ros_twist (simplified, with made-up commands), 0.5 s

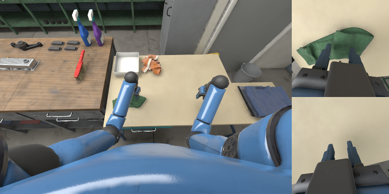R 454 -406 901, 17 -3 -99, -19 -98 0, 35. L 509 61 862, 4 4 -100, -43 -90 -5, 48. Base. Camera 96 -4 1596, 48 -3 -88, -6 -100 0

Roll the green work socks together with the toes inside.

right_twist: {linear: {x: 0.000, y: 0.000, z: 0.000}, angular: {x: 0.00, y: 0.00, z: 0.00}}
right_gripper: {position: 0.035}
left_twist: {linear: {x: 0.014, y: 0.017, z: -0.047}, angular: {x: -0.08, y: 0.07, z: 0.00}}
left_gripper: {position: 0.047}
cmd_vel: {linear: {x: 0.000, y: 0.000}, angular: {z: 0.000}}
